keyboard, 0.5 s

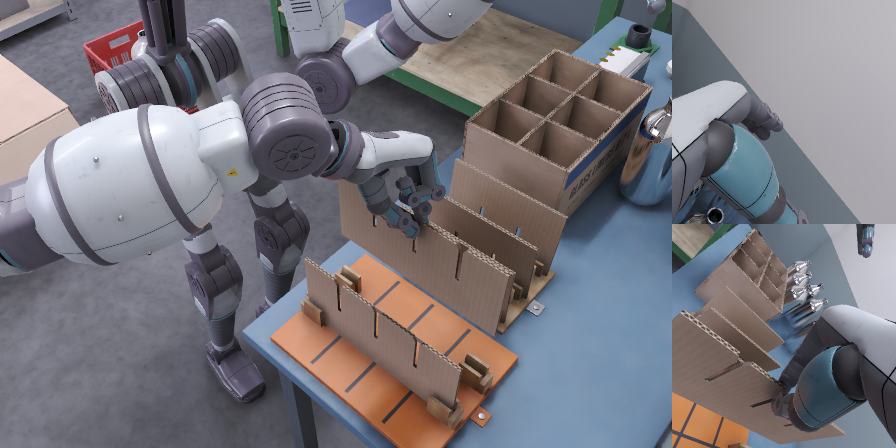R 75 611 563, 31 93 -19, 76 -13 63, 0, tips 21 48 152, 25 67 155, 9 55 79. L 463 443 826, 44 40 -80, -89 9 -45, 119, tips 21 14 152, 30 -130 154, 6 -130 154. Camera 1603, -3 74 68, 100 5 0

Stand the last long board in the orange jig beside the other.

R> a5 f58 s5
